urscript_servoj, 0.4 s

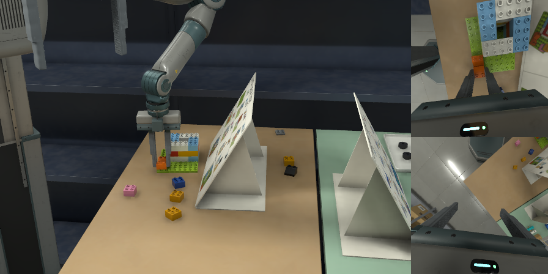R joints 110 5 -97 56 -70 97 -129, 714 -5 1376, 0 0 -100, 0 100 0, 128. L joints 14 77 -81 130 27 -57 36, 205 406 852, 0 0 -100, 59 81 0, 31. Torso joints 924. Base. Camera 1545 -321 1604, -76 51 -40, 56 83 -2
servoj([1.9257, 0.0909, -1.6973, 0.9783, -1.2270, 1.6912, -2.2550]) # right
rq_move(0) # right
servoj([0.2377, 1.3523, -1.4067, 2.2756, 0.4766, -0.9969, 0.6307]) # left
rq_move(194) # left
set_torso([0.924])
set_base([0.000, 0.000, 0.0000])

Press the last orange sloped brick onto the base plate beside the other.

servoj([1.9247, 0.0861, -1.6979, 0.9698, -1.2273, 1.6928, -2.2587]) # right
servoj([0.2281, 1.3271, -1.4096, 2.2360, 0.4664, -0.9805, 0.6276]) # left
rq_move(214) # left
set_base([0.000, 0.000, 0.0002])
